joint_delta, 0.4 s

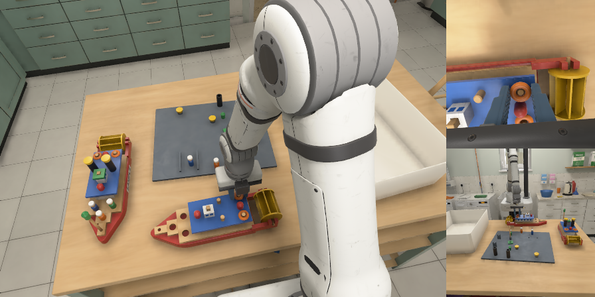R joints -12 24 135 0 21 11, 417 75 95, 0 0 -100, 1 -100 0, 28. Torso joints 568. Base. Camera 49 156 796, 60 -8 -79, -18 -98 -5

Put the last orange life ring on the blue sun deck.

R500511501500488500487 B500500500
